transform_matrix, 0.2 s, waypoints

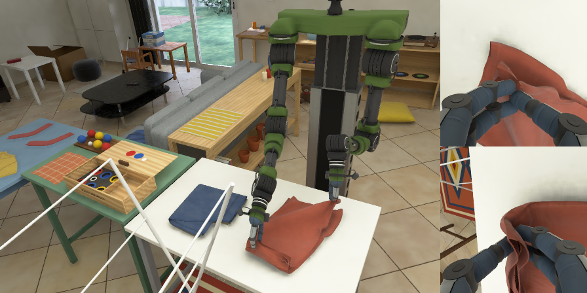R 821 -22 849, 46 8 -88, -87 -15 -47, 0, tips 0 -5 145, 12 10 148, -12 11 148. L 483 181 903, 0 0 -100, 94 34 0, 0, tips 0 6 143, 12 -7 145, -12 -1 143. Base. Camera 1599 426 1852, -69 -50 -52, -53 84 -9
right matrix: 0.165 -0.873 0.459 0.821 -0.986 -0.147 0.076 -0.022 0.002 -0.466 -0.885 0.849; gripper: 0.000; thumb: 0.000 -0.005 0.145; index: 0.012 0.010 0.148; middle: -0.012 0.011 0.148
left matrix: -0.342 0.940 -0.002 0.483 0.940 0.342 -0.005 0.181 -0.004 -0.004 -1.000 0.903; gripper: 0.000; thumb: 0.000 0.006 0.143; index: 0.012 -0.007 0.145; middle: -0.012 -0.001 0.143
base: 0.000 0.000 0.000

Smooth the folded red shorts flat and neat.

right matrix: 0.165 -0.872 0.460 0.821 -0.986 -0.147 0.076 -0.022 0.001 -0.466 -0.885 0.849; thumb: 0.000 0.026 0.125; index: 0.012 -0.017 0.133; middle: -0.012 -0.015 0.134
left matrix: -0.342 0.940 -0.002 0.478 0.940 0.342 -0.005 0.185 -0.004 -0.003 -1.000 0.880; thumb: 0.000 -0.009 0.135; index: 0.012 0.007 0.139; middle: -0.012 0.006 0.140
